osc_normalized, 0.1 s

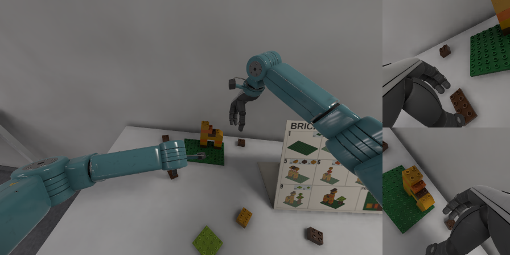R 599 -152 175, -44 1 -90, 90 11 -43, 62, tips 15 8 124, 21 86 126, 4 86 126. L 497 94 44, 0 0 -100, -88 -48 0, 53, tips 15 -13 124, 21 -81 125, 4 -81 125. Base. Head 2 42. Camera 160 3 548, 74 3 -67, 4 -100 0

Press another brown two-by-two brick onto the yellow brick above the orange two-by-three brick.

[0.000, 0.000, -0.018, -0.024, 0.015, -0.119, -0.29, 0.000, 0.000, 0.000, 0.000, 0.000, 0.000, 0.000, 0.000, 0.000, 0.000, 0.000, 0.000, 0.000, 0.000, 0.000, -0.10, 0.000, 0.000, 0.000, 0.000, 0.000, 0.000, 0.000, 0.000, 0.000, 0.000, 0.000, 0.000, 0.000, 0.000]
